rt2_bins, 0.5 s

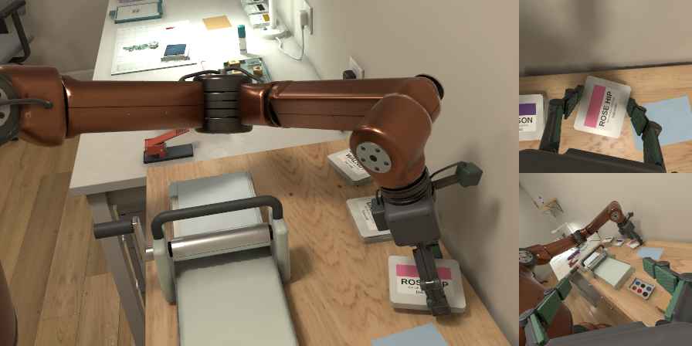R 512 48 298, -20 92 -34, 97 14 -19, 138. L 615 550 36, 27 20 -94, 44 -90 -7, 89. Camera 744 -18 627, -50 64 -58, 82 57 -7

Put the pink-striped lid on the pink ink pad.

0 128 128 128 128 128 128 0 127 131 125 122 126 128 110
